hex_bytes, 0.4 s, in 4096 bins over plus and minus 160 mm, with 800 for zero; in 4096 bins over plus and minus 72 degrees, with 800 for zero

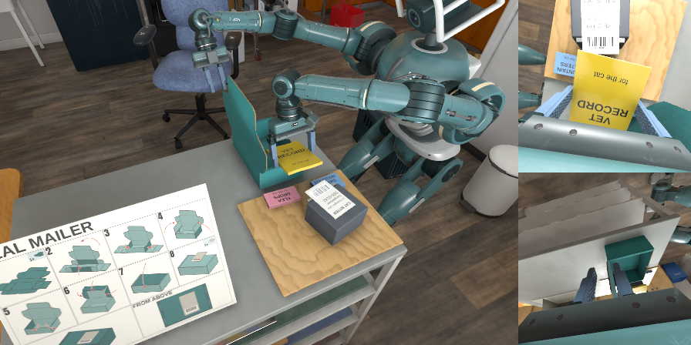R -135 581 954, 23 87 -43, 91 -4 40, 30. L 99 623 665, 14 96 -23, -91 3 -42, 104. Base. Camera 757, 0 72 69, 100 0 0

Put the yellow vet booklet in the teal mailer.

800800800800800800BA437F8467577E66E580D237800800800
